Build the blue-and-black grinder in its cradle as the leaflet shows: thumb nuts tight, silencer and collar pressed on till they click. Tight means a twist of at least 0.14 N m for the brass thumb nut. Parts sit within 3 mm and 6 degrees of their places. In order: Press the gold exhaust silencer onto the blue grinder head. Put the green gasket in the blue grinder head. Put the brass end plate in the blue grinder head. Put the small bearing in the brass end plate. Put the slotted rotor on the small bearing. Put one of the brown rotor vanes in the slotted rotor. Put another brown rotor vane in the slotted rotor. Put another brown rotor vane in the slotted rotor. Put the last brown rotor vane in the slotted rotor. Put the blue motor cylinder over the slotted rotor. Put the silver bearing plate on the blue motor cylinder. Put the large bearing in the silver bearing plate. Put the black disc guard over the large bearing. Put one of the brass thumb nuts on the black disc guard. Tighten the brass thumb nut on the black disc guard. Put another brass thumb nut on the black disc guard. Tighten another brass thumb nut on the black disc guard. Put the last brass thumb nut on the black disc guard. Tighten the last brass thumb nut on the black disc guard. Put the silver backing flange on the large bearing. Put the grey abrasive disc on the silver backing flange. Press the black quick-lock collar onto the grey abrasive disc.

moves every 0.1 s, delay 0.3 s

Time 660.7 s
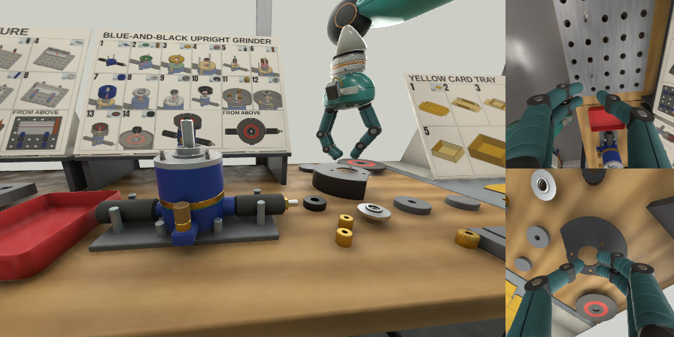C516 R547515342511599494430512571016t500483644i512517646m488517646e594443293 L376486281500600500507500600019t500519645i512482646m488482647e360442210 E494516

R513498502488533496500t500501500i500499500m500499500e489505507
R514498502488532497500t500505499i500495499m500496499
R515500502488532498500t500492504i500505503m500506503
R514500502488533501500m500505502
R514501501488533502500i500505502
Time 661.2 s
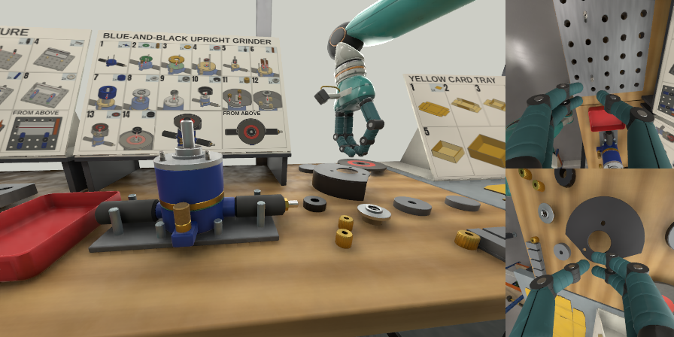C516 R554513342507594465486535593004t500490642i512511644m488510644e587445298 L376486281500600500507500600019t500519645i512482646m488482647e360442210 E494516

R513503501488533504500
R512504501489533505500
R512506500489533507500e517511493
R510507499490533508500e523509490
R509509499492533509500e534514482
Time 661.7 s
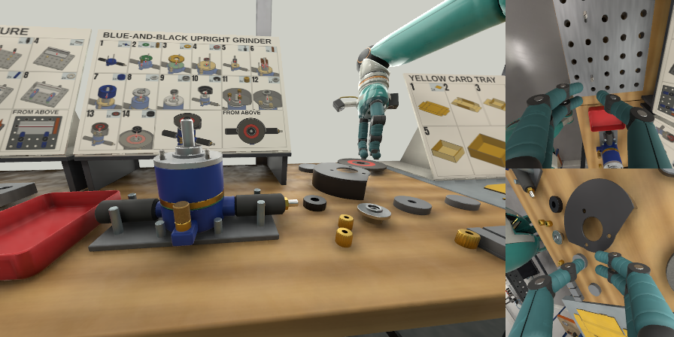C516 R561513342480584450534554577015t500484646i512515647m488515646e588454299 L376486281500600500507500600019t500519645i512482646m488482647e360442210 E494516

R508511499493533510500e541518474
R508512498494533511500e544518468
R506513497495533512500e544517463
R505512498498531511500e541515459
R504511498499526510500e532513464
